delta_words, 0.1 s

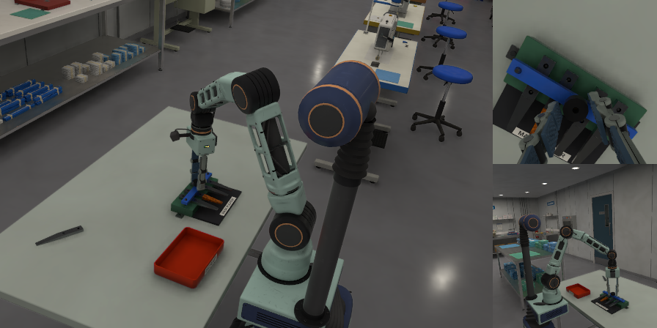R -56 895 1371, 1 100 0, -46 0 89, 40. Base. Camera 1828, 6 51 86, 99 -12 0

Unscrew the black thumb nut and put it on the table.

R right 0 cw 29 B500500500
